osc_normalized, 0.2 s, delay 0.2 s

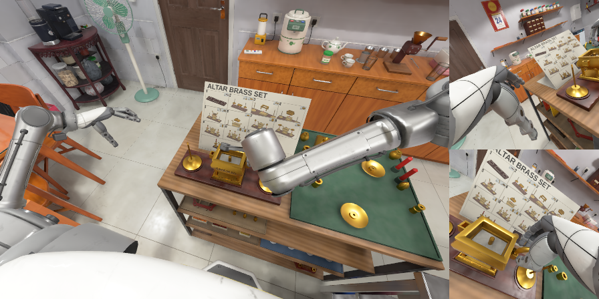R 499 47 158, 3 6 -100, 100 -4 3, 23, tips 15 31 134, 25 70 135, 7 71 135, -11 44 71. L 466 524 177, 25 -38 -89, -88 30 -38, 104, tips 9 10 133, 25 -112 135, 6 -113 135, -11 -113 131. Base. Camera 127 26 652, 60 19 -78, 30 -95 0

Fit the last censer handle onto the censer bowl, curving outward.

[-0.003, 0.002, 0.128, 0.000, 0.000, 0.000, 0.55, 0.000, 0.000, 0.000, 0.000, 0.000, 0.000, 0.000, 0.000, 0.000, 0.000, 0.000, 0.000, 0.000, 0.000, 0.000, 0.000, 0.000, 0.000, -1.00, 0.000, 0.000, 0.000, 0.000, 0.000, 0.000, 0.000, 0.000, 0.000, 0.000, 0.000, 0.000, 0.000, 0.000, 0.000]
